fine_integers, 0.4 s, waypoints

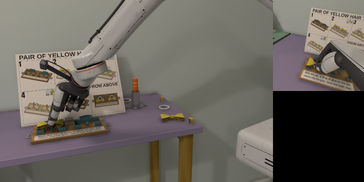R 703 475 51, 20 42 -88, 94 -32 6, 0, tips 22 51 177, 23 76 178, 9 63 95, -14 59 84, -30 58 76. Base. Camera -153 652 393, 82 -50 -29, -53 -85 -3
70298,47545,5066,-22994,-16697,-6181,0,2180,5087,17664,2338,7638,17849,937,6303,9452,-1421,5896,8374,-3046,5779,7623,0,0,0

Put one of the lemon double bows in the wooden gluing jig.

70273,47587,4006,-22991,-16699,-6188,0,2244,5627,17545,2344,7152,17686,939,6304,9516,-1497,5897,8399,-3016,5785,7630,-19,8,0
